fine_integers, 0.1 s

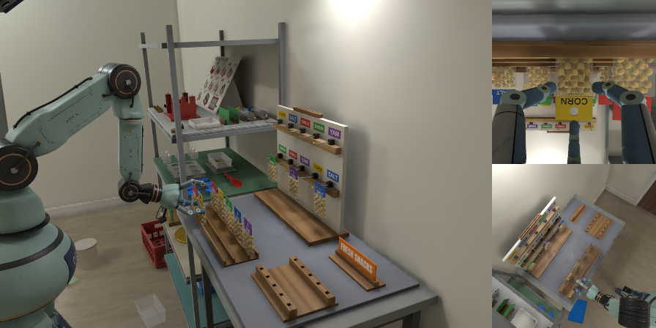R 516 126 96, 93 -2 -37, 20 86 46, 76, tips 0 -39 147, 34 20 147, -51 30 147. Base. Camera 224 -1073 636, 35 88 -31, 93 -38 -4
51637,12552,9585,5302,18932,3307,7578,0,-3898,14684,3378,1987,14662,-5138,3002,14662,0,0,0

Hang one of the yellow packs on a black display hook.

51634,12556,9592,5303,18932,3308,6001,0,-3449,14633,3030,1737,14662,-5138,3012,14655,-2,0,0
